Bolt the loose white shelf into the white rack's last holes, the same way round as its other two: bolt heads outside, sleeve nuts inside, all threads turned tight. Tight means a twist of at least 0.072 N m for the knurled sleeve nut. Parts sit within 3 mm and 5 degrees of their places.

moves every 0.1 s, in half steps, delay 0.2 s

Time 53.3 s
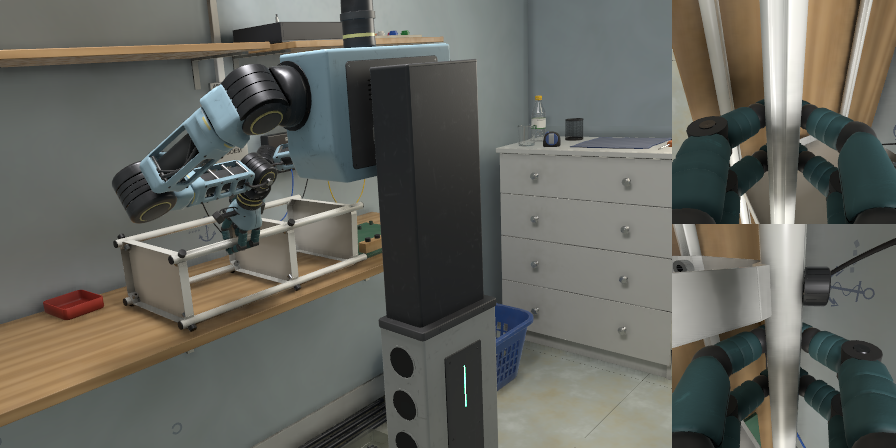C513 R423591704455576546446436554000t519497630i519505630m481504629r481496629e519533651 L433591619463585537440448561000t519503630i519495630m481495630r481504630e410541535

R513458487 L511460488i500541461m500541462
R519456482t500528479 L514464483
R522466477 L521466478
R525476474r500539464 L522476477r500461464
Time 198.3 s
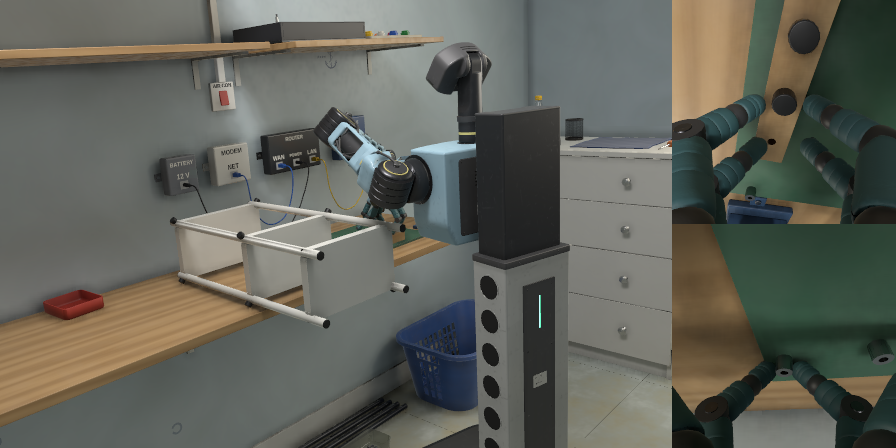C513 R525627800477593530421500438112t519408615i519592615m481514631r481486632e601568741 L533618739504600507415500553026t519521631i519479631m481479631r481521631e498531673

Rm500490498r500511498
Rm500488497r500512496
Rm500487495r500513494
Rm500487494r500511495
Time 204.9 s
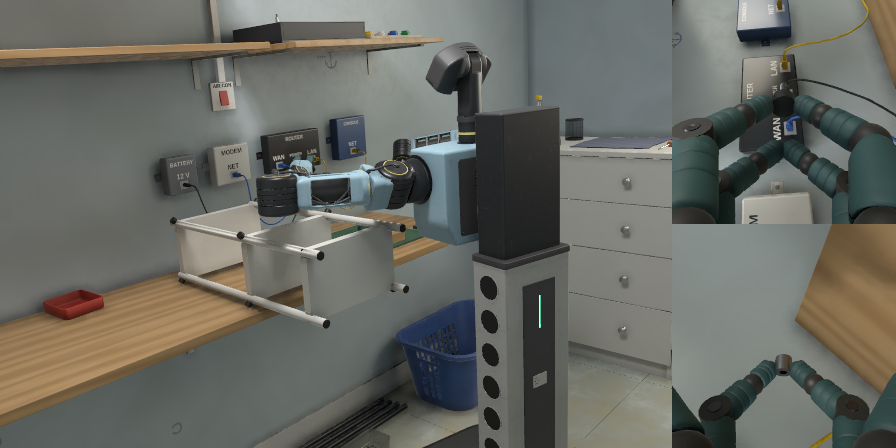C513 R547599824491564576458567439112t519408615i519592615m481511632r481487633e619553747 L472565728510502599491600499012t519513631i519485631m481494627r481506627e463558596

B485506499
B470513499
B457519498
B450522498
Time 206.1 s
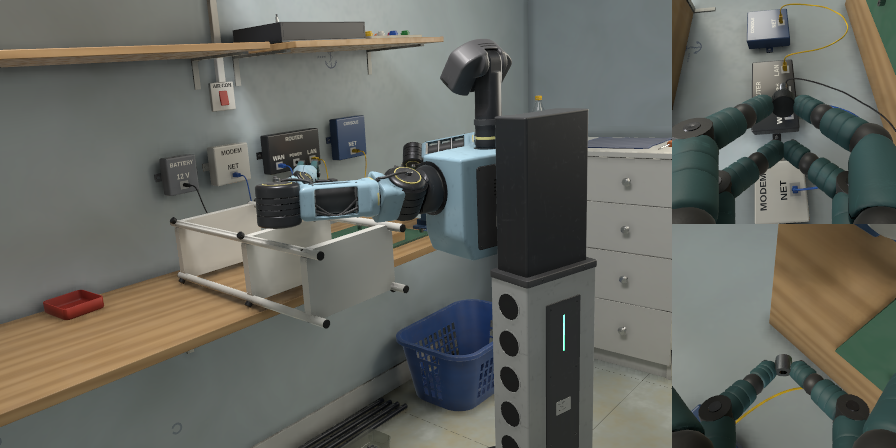C513 R550600793492564576457567439112t519408615i519592615m481511632r481487633e622553714 L475565698511503599491600498012t519513631i519485631m481494627r481506627e465558566

B488542499
L501496492 B486550499
B485556499
B483561498
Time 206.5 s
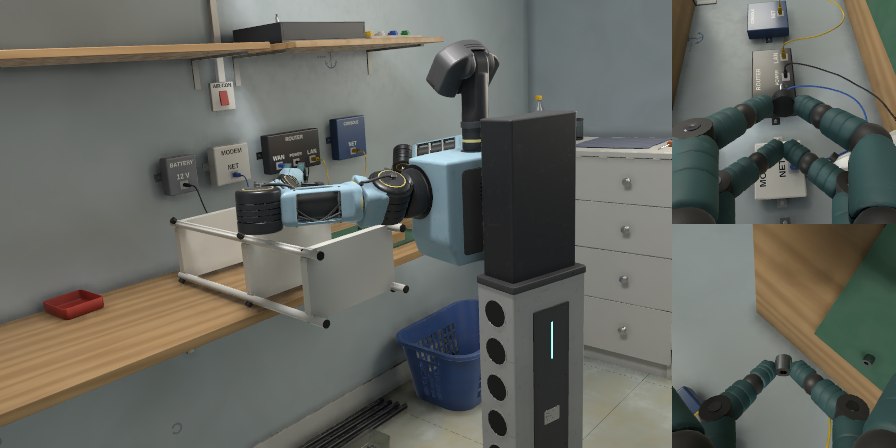C513 R538599779492564577457567439112t519408615i519592615m481511632r481487633e611553703 L462564683511502599491600499012t519513631i519485631m481494627r481506627e453558554

B482566498
B482569498
B482570498
B481570498
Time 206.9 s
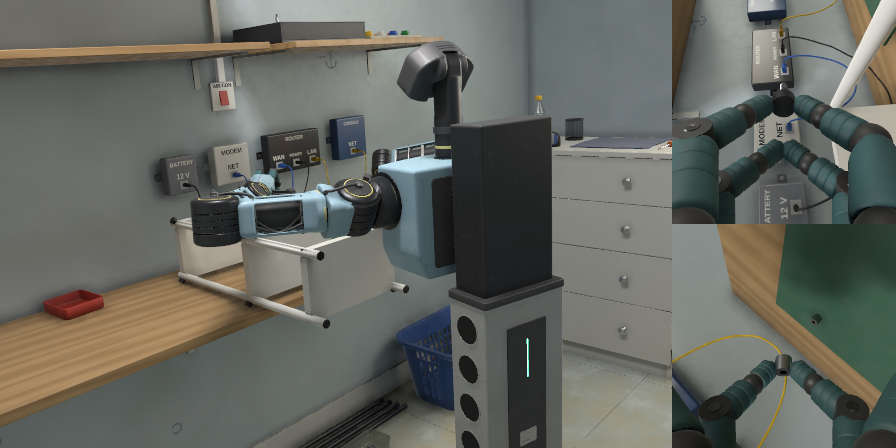C513 R519599759493564577457567440112t519408615i519592615m481511632r481487633e592553683 L442564664512502599491600499012t519513631i519485631m481494627r481506627e434558535

B481569498
B482566498
B484562498
B485557499
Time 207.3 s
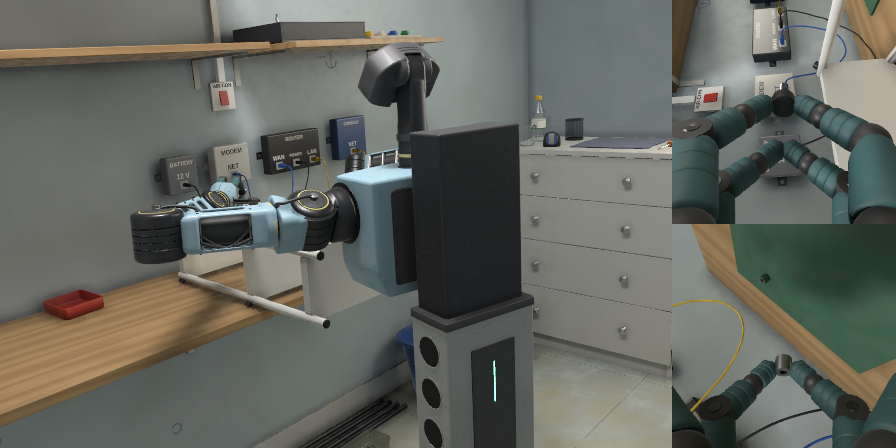C513 R501599741493564577457567440112t519408615i519592615m481511632r481487633e572553662 L425565647512502599491600499012t519513631i519485631m481494627r481506627e413558516

B487550499
B488542499
B491534499
B493525499
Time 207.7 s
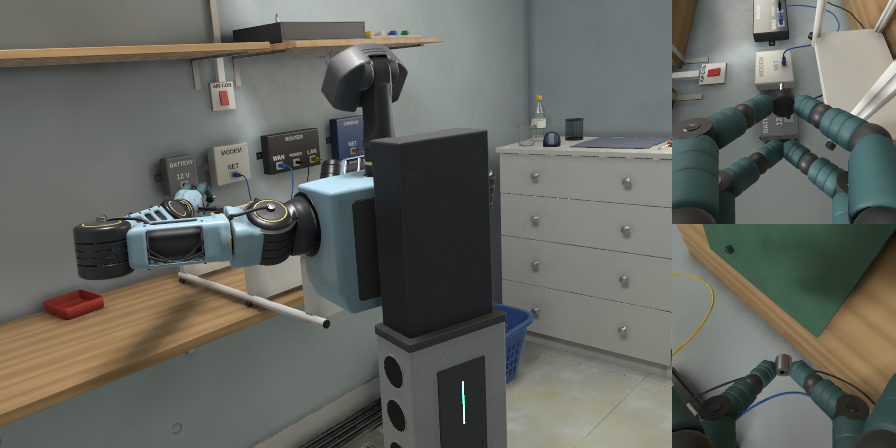C513 R486599726494564577457568440112t519408615i519592615m481511632r481487633e557553647 L409565632513502599491600499012t519513631i519485631m481494627r481506627e397558501

B496516499
hold
hold
hold
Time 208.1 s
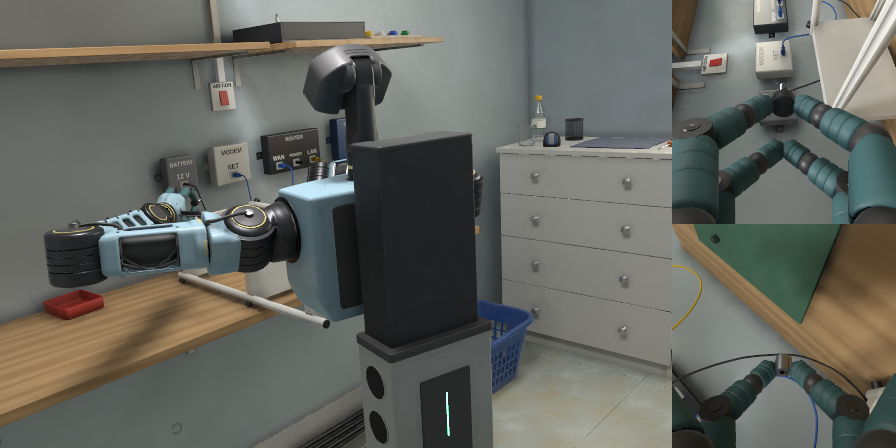C513 R481599721494564577457567440112t519408615i519592615m481511632r481487633e552553642 L404565627513502599491600499012t519513631i519485631m481494627r481506627e391558496

hold
hold
hold
hold
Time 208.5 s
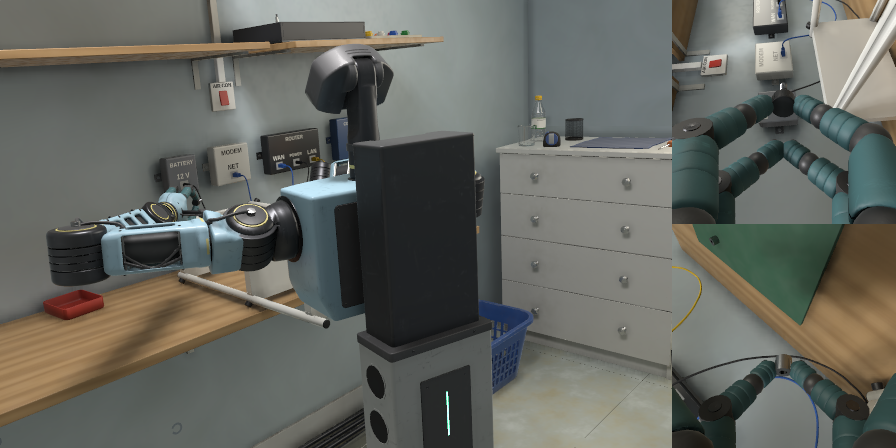C513 R481599721493564577456567440112t519408615i519592615m481511632r481487633e552553642 L404565627513502599491600499012t519513631i519485631m481494627r481506627e392558496

hold
R504498499502498499500 L504500499
R513496497504492492500 L502510499500498497500
R523494497510482484500 L500526500501496492500
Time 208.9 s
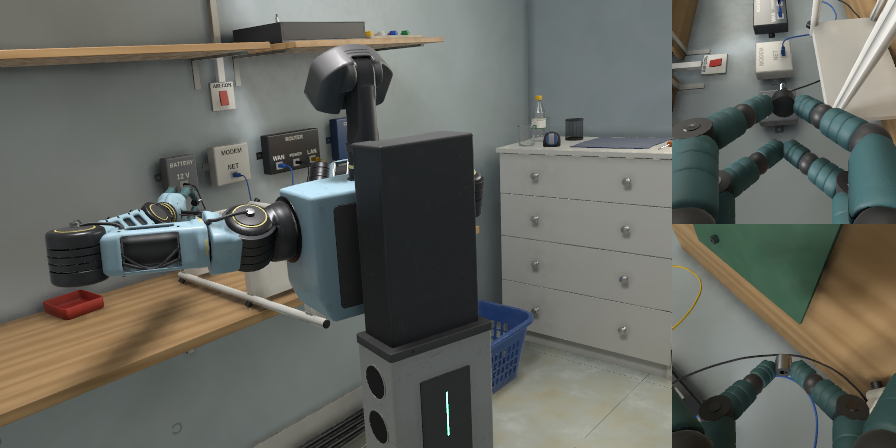C513 R481599721493564577457567440112t519408615i519592615m481511632r481487633e552553642 L404565627513502599491600499012t519513631i519485631m481494627r481506627e391558496

R536490494516468472500 L496552501502492483500
R545488489521456459500 L494576502503490475500
R549486483525450451500 L497608497505488462500
R545486476527446447500 L504632486506486451500
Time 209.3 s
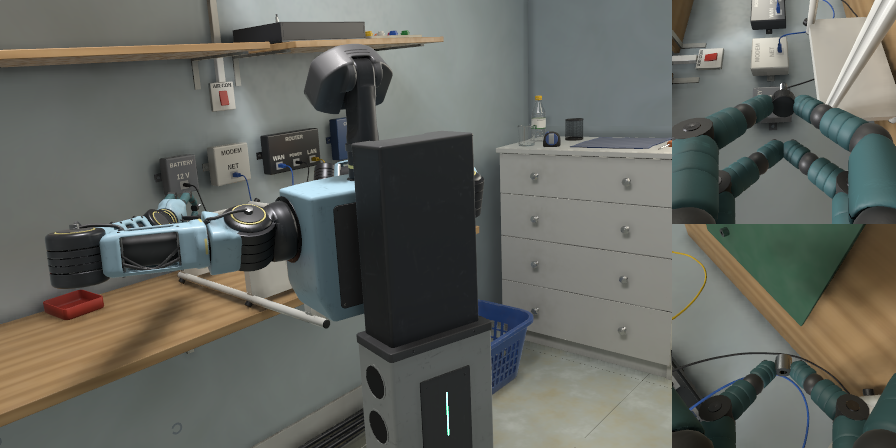C513 R485598720491560580474576440112t519408615i519592615m481511632r481487633e558551642 L403571627510501600498600499012t519513631i519485631m481494627r481506627e391560497

R539486468525444446500 L522642461509490441500
R535484461525444446500e565474488 L542638435506494435500
R530482455522444445500 L562620408502502436500
R528482446520446445500 L578600390496510436500
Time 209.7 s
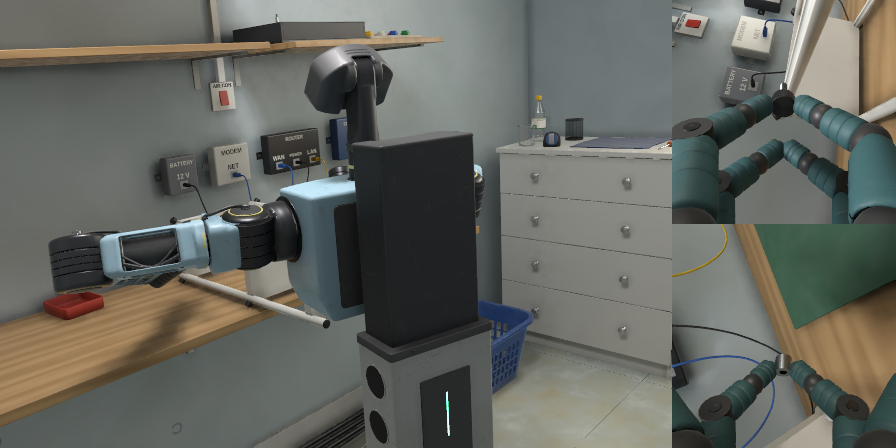C513 R491595716482552583514585450112t519408615i519592615m481511632r481487633e570548641 L405592624503496600526597503012t519513631i519485631m481494627r481506627e391564499

R526480440518444444500 L587584379489518439500
R525478433516444443500 L594576379485524440500
R528474423511442444500e571486473 L598574383479530440500
R528472415505440447500e576492469 L600578392475536438500
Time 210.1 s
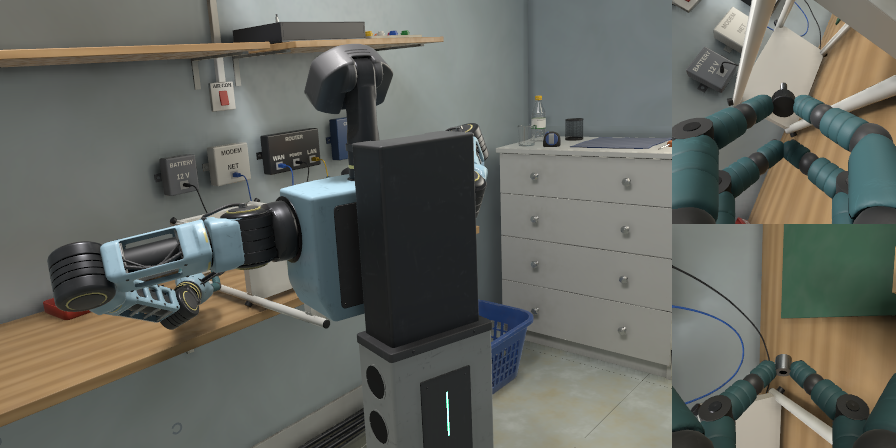C513 R495592708473550582551580468112t518408615i519592615m481511632r481487633e580544638 L417606606508498600556583497012t519513631i519485631m481494627r481506627e394566489

R534468405495438450500e585504464 L597582407471540436500
R538462399489436455500 L593588421470542432500
R540458397481436461500 L587592439470542432500
R540454397475436469500 L581594454470542429500e474534563
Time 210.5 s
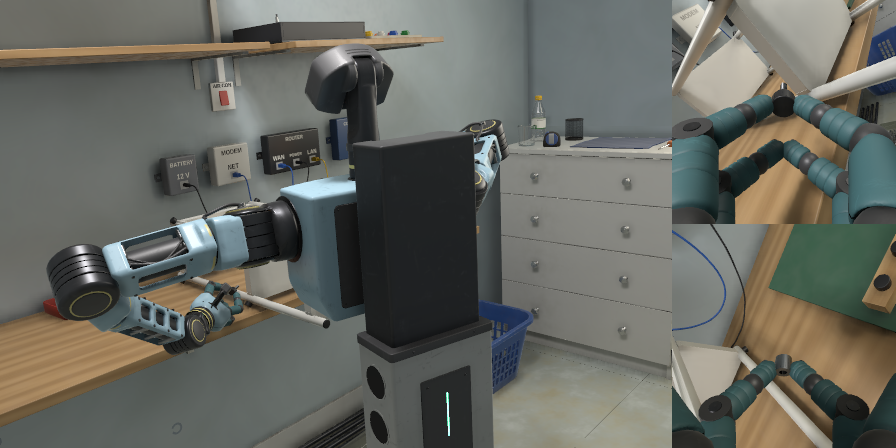C513 R500587692462561570580559492112t518408615i519592615m481511632r481487633e592543632 L434620589530505595580554472012t519513631i519485631m481494627r481506627e397566483

R536452396470436476500 L576596469473540429500e472554580
R531448392466434481500 L570594479474540428500e477570589
R524446390463432484500 L567590487478538425500e485582598
R517446385463428484500 L562584491479536424500e494586606
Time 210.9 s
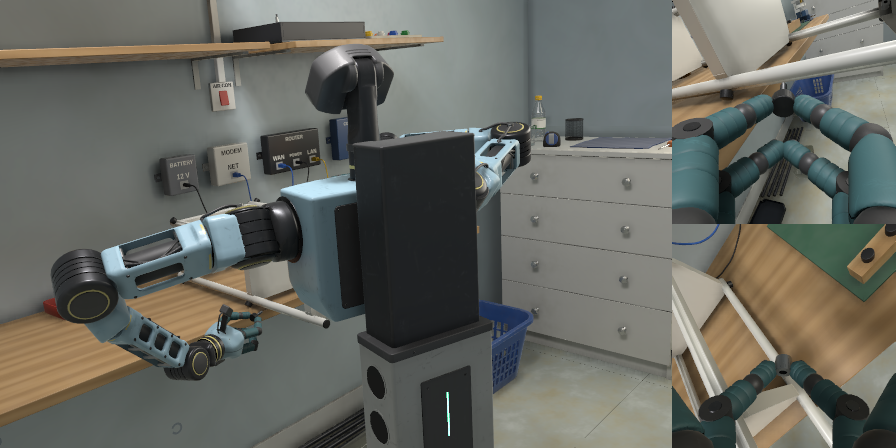C513 R505581676452575545587548513112t518408615i519592615m481511632r481487633e603545625 L445635584552502586584516449012t519513631i519485631m481494627r481506627e393572494

R505448380462428482500 L559576493482534424500e507592606
R494450376461426480500 L555568491482534424500e521596594
R479458370460428476500 L554558487485534425500e534596583
R467464369459430472500 L550546482486536423500
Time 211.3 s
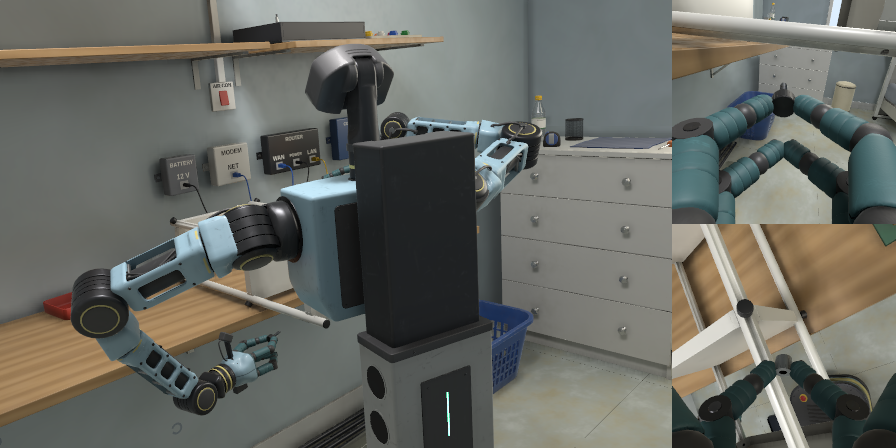C513 R506574659449584516583544534112t518408615i519592615m481511632r481487633e604544624 L454645583563489576574482436012t519513631i519485631m481494627r481506627e393586510

R453474367458434467500 L548532476489536424500
R443482368454438463500 L546518468492536424500
R436490369451442462500 L543502457496538426500
R433500374450448461500 L538488451497538427500e557568526
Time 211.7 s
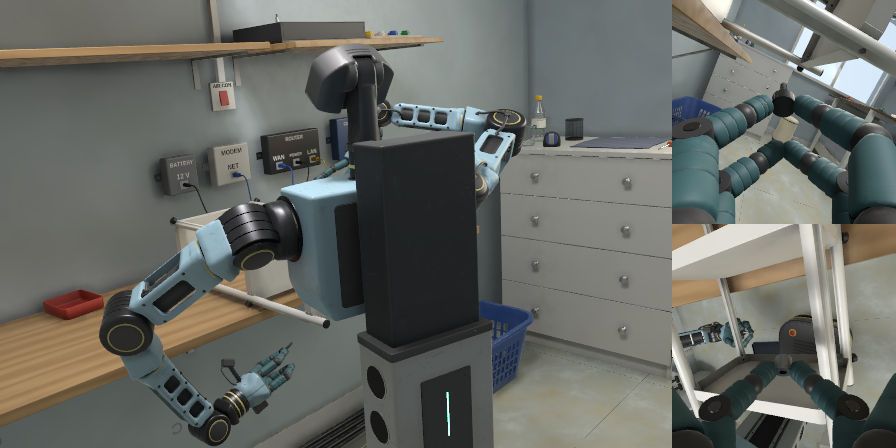C513 R501570639464591481574541553112t518408615i519592615m481511632r481487633e593535629 L461651579568466565547452426012t519513631i519485631m481494627r481506627e401600521

R440520386455456467500 L534476446500540430500e551556515
R451542406463466474500 L531466449502540436500e544546503
R469572430473478483500 L533456468502532452500e526528497
R485596450e463528518 L535452492503520469500e510510497
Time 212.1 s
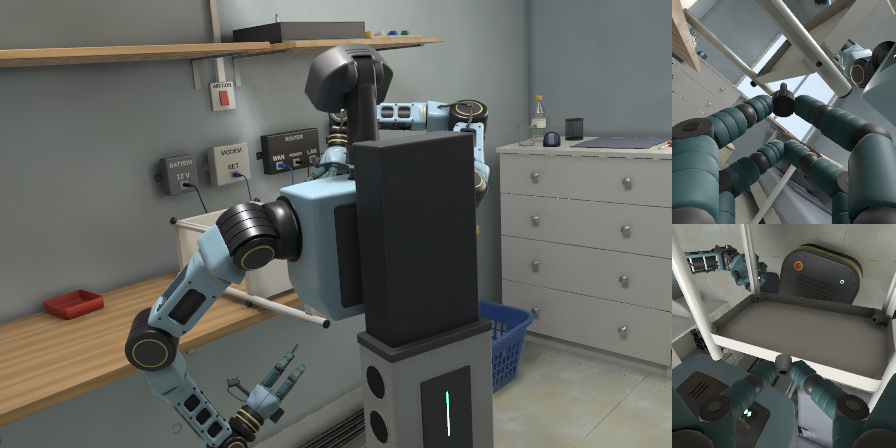C513 R492572621489588453567541561112t519408615i519592615m481511632r481487633e573531634 L466648571563442552510440421012t519513631i519485631m481494627r481506627e409610524

R495612463e486534517 L532454510
R499618470e493536516 L528462516
R500618472498500501500e493538516 L517476512
R499614470497500503500e489536515
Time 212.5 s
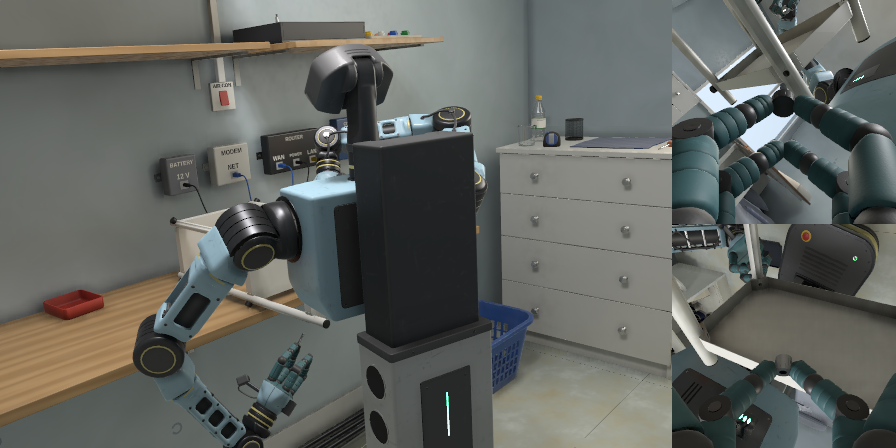C513 R489590614495585447566543562112t519408615i519592615m481511632r481487633e568535637 L471640571558433546495440420012t519513631i519485631m481494627r481506627e409611524

R495602465495500504500e486538514 L504494502
R488588460494500508500
R479568452490500510500
R474554446487500513500
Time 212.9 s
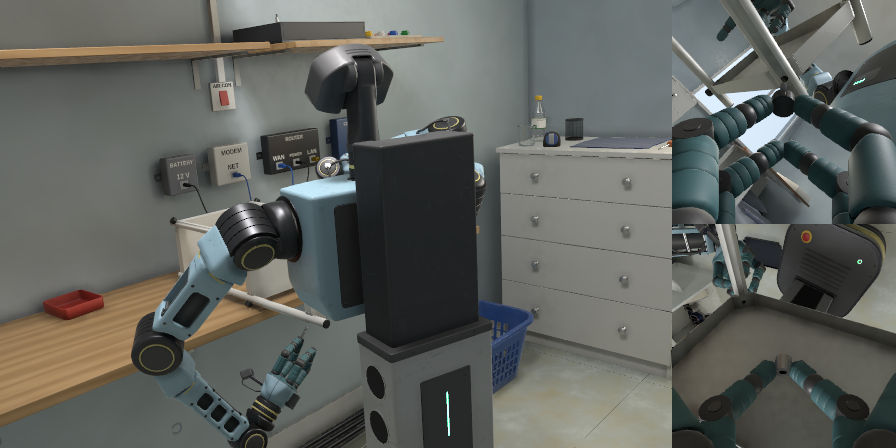C513 R488605609494583445565545561112t519408615i519592615m481511632r481487633e566541640 L472639572558433546495440420012t519513631i519485631m481494627r481506627e409610524

R469544440486498514500
R468538439484498515500
R466538437484498515500
R466536440483500514500
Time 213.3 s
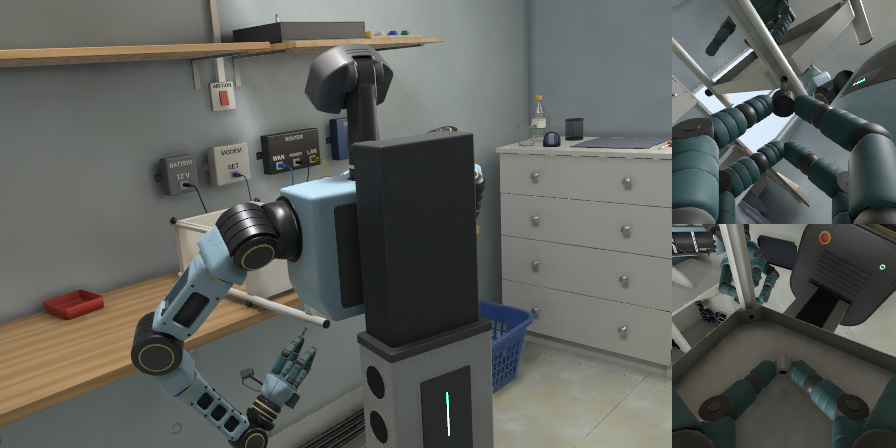C513 R484613601489579439561553558112t519408615i519592615m481511632r481487633e563547641 L472639572558433546495440420012t519513631i519485631m481494627r481506627e409610524

R471532449486500511500
R477524459488500510500
R486514473
hold
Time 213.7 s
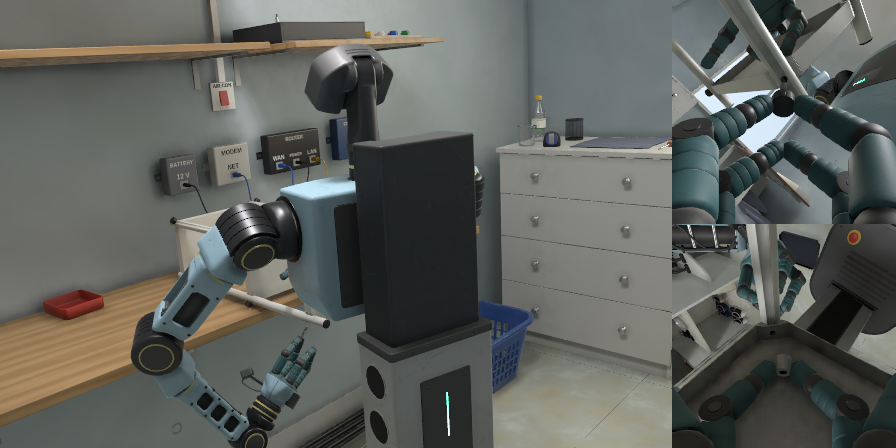C513 R478618593485573433557562554112t519408615i519592615m481511632r481487633e558553642 L472639572558433546495440420012t519513631i519485631m481494627r481506627e409610524

R499502493
hold
hold
L500500500
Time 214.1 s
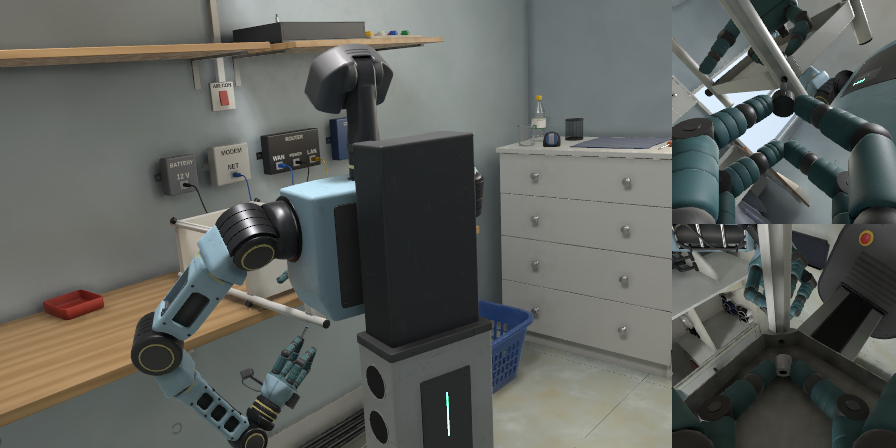C513 R477619591483571432556564553112t519408615i519592615m481511632r481487633e558555642 L472639572558433546495440420012t519513631i519485631m481494627r481506627e409610524

hold
hold
R500500500
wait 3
R502500499e493490498
Re485466494
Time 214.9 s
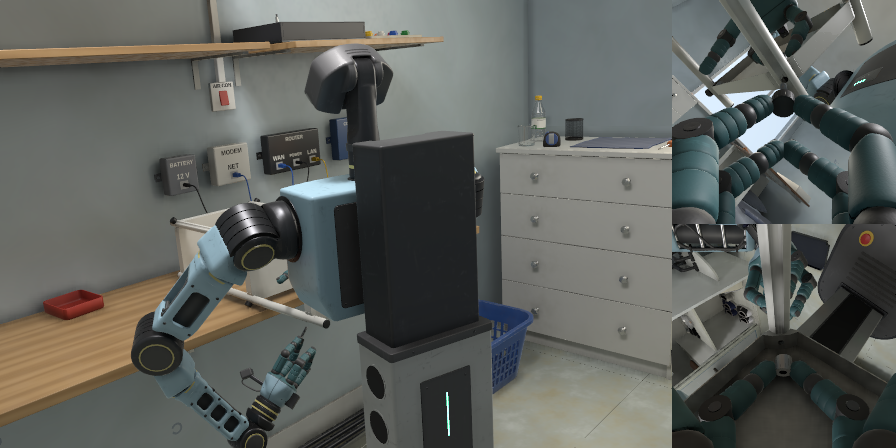C513 R477619591483571432556564553112t519408615i519592615m481511632r481487633e558555643 L472639572558433546495440420012t519513631i519485631m481494627r481506627e409610524

Re478442489
Re472428484
Re464420478
Re465428477
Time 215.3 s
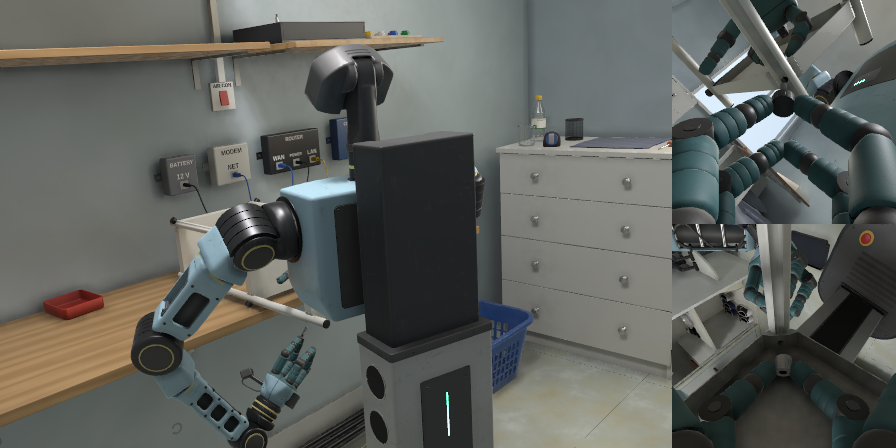C513 R477619591483571432556564553112t519408615i519592615m481511632r481487633e555548641 L472639572558433546495440420012t519513631i519485631m481494627r481506627e409610524

hold
hold
hold
hold
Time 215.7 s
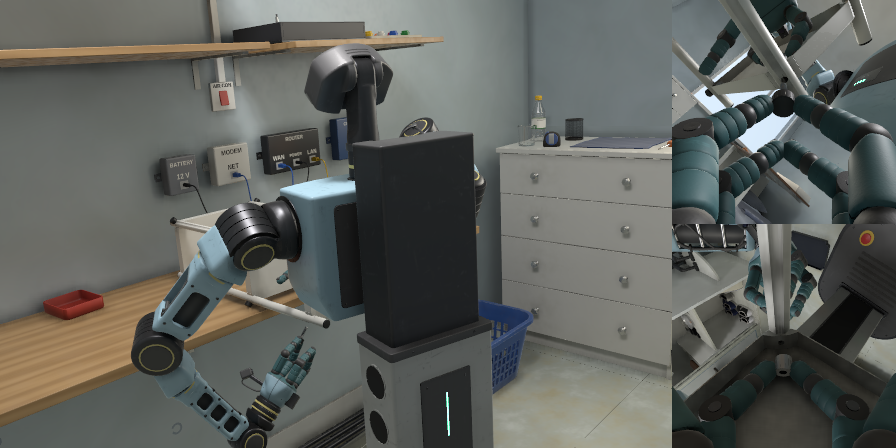C513 R477619591483571432556564553112t519408615i519592615m481511632r481487633e551539639 L472640572558433546495441420012t519513631i519485631m481494627r481506627e409610524

hold
R500502497500500503500 L502498499499500498500
R499504493498500504500 L502496499
R500506490497500505500 L503494500
R500506490497500505500 L504494502
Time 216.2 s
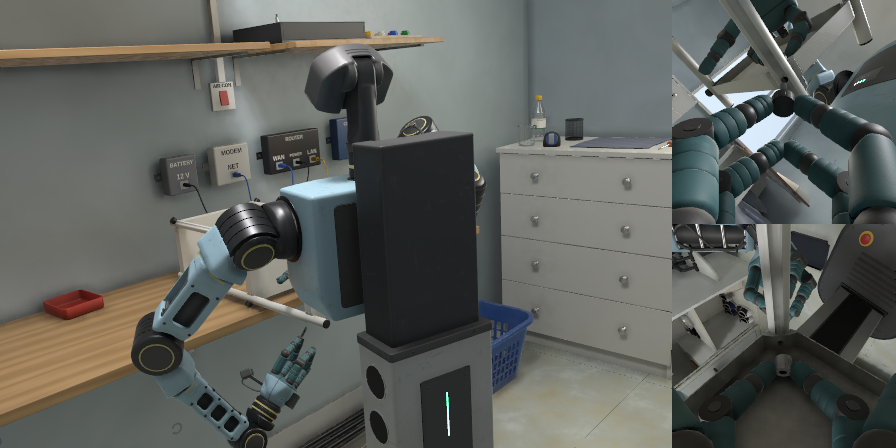C513 R477619591483571432556564553112t519408615i519592615m481511632r481487633e551539639 L472639572558433546495440420012t519513631i519485631m481494627r481506627e409610524

R501506492 L505494503
R499504493498500504500 L504494502
hold
L503496500
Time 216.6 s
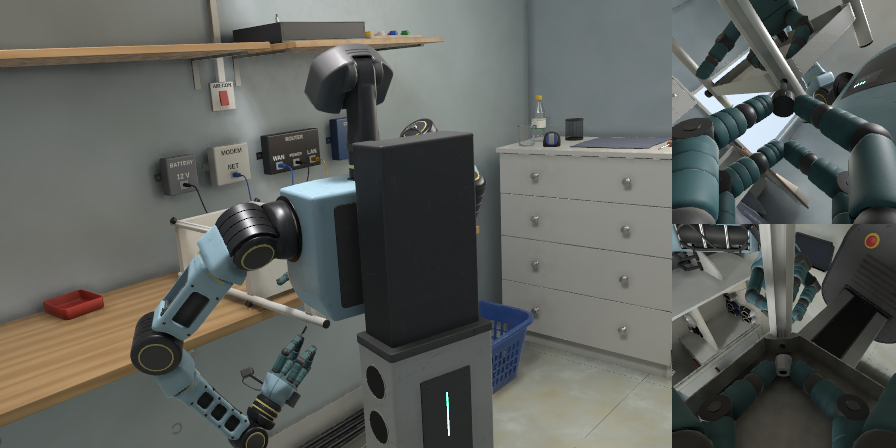C513 R477620589481569431554566552112t519408615i519592615m481511632r481487633e551541639 L472639572558433546494440420012t519513631i519485631m481494627r481506627e409610524

hold
R502500499
hold
L502500499
hold
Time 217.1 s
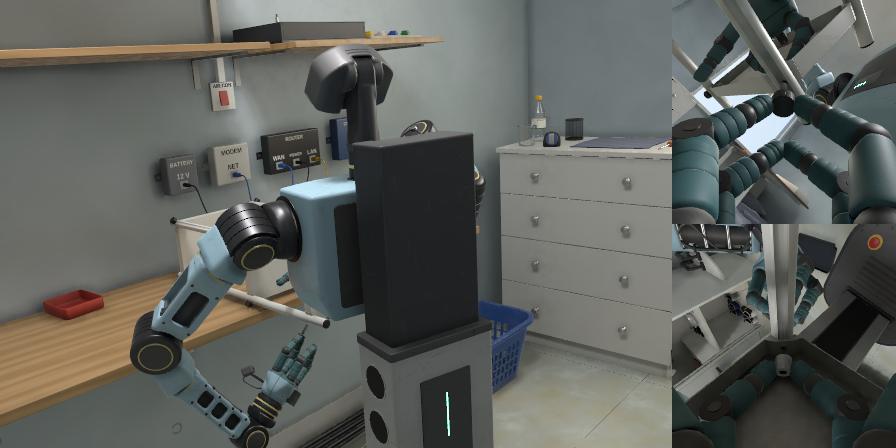C513 R477620589481569430554567551112t519408615i519592615m481511632r481487633e551541639 L472638572558433546494440420012t519513631i519485631m481494627r481506627e409610524

hold
L503498500
L504494502
L505492503
L507492505
L507492505
hold
